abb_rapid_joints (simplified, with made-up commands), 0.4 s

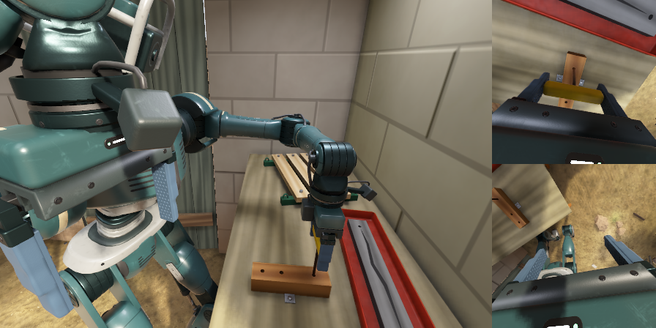R joints 126 61 -85 117 -56 113 -116, 320 -252 1161, 0 0 -100, 0 -100 0, 110. L joints 85 22 -81 90 -94 97 -95, 479 62 948, 0 0 -100, 31 -95 0, 89. Torso joints 366. Base. Camera 496 -360 1322, -38 83 -41, 91 42 0
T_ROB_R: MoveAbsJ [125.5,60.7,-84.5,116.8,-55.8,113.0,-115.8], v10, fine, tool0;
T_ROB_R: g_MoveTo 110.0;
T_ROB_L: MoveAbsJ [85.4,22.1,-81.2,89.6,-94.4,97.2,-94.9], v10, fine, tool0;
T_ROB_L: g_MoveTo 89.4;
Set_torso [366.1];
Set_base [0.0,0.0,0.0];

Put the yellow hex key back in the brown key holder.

T_ROB_L: MoveAbsJ [84.7,22.1,-81.6,89.6,-94.9,96.6,-95.0], v10, fine, tool0;
T_ROB_L: g_MoveTo 79.5;
Set_base [-0.2,0.0,0.0];
